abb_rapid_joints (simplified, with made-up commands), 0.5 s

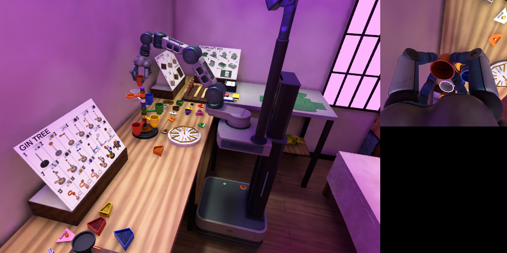R joints 12 -7 29 55 -12 81 -136, 727 -59 308, 25 1 -97, -77 60 -20, 48, tips 0 -33 157, 33 0 157, 0 34 157, -34 0 156. Torso joints 592. Base. Camera 102 1253 802, 18 -84 -51, -97 -23 4
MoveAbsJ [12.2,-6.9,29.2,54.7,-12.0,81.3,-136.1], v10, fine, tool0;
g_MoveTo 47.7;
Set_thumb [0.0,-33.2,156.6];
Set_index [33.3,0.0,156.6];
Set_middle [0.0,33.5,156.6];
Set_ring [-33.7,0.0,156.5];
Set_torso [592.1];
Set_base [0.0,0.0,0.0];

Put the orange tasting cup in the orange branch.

MoveAbsJ [21.4,-27.4,37.4,35.8,-6.7,92.3,-133.9], v200, fine, tool0;
g_MoveTo 32.2;
Set_thumb [0.0,-24.7,153.6];
Set_index [19.3,1.0,150.6];
Set_middle [0.0,18.0,150.6];
Set_ring [-19.2,0.5,151.4];
Set_base [0.1,0.0,0.0];
